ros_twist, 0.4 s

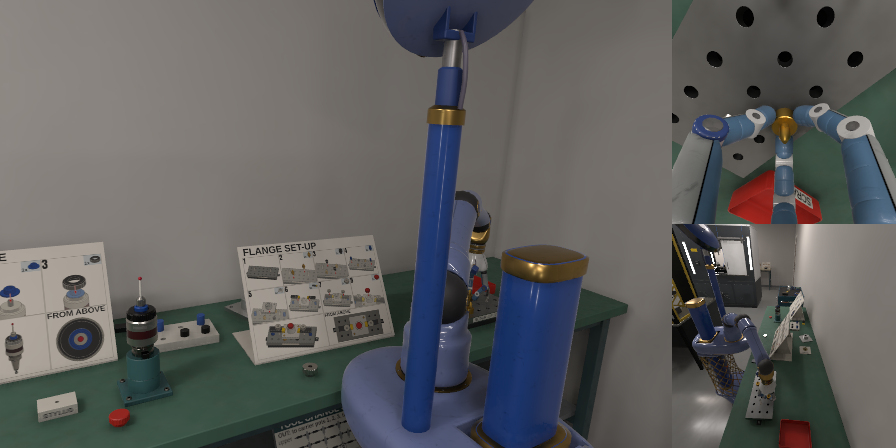R 431 -505 57, 1 0 -100, 97 26 1, 20, tips 0 -17 146, 15 9 146, -16 10 146. Base. Camera -639 709 641, 82 -52 -23, -53 -85 5

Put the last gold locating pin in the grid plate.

twist: {linear: {x: 0.000, y: 0.000, z: 0.025}, angular: {x: 0.00, y: 0.00, z: 0.00}}
gripper: {position: 0.035}
thumb: {thumb_x: 0.000, thumb_y: -0.026, thumb_z: 0.001}
index: {index_x: 0.023, index_y: 0.014, index_z: 0.002}
middle: {middle_x: -0.023, middle_y: 0.013, middle_z: 0.001}
cmd_vel: {linear: {x: 0.000, y: 0.000}, angular: {z: 0.000}}
